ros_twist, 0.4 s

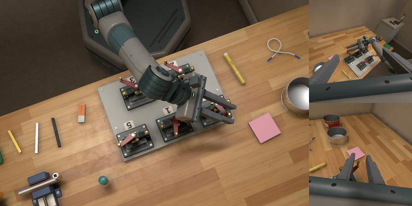R 680 -419 952, 78 30 -54, 36 -93 0, 32. L 600 -52 1322, 1 -89 -45, -89 -21 41, 128. Camera 674 -768 2064, -17 22 -96, 83 55 -2

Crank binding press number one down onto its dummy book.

right_twist: {linear: {x: -0.122, y: -0.159, z: 0.044}, angular: {x: 0.00, y: 0.00, z: -0.12}}
right_gripper: {position: 0.032}
left_twist: {linear: {x: -0.001, y: -0.002, z: 0.000}, angular: {x: 0.00, y: 0.00, z: 0.00}}
left_gripper: {position: 0.128}
